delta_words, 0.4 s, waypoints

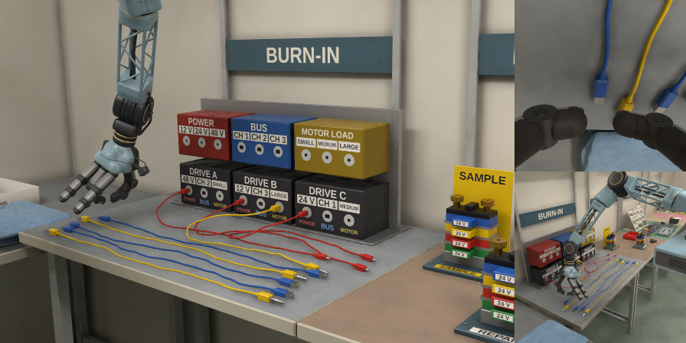R -414 425 1734, -34 93 16, -59 -8 -81, 21, tips 0 -23 158, 30 124 157, 0 21 160, -30 125 157. Camera 1330, -1 20 98, 100 3 0

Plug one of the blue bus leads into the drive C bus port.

R left 2 down 11 near 1 ccw 1 open 1t500500499i500500500m500500500r500501499
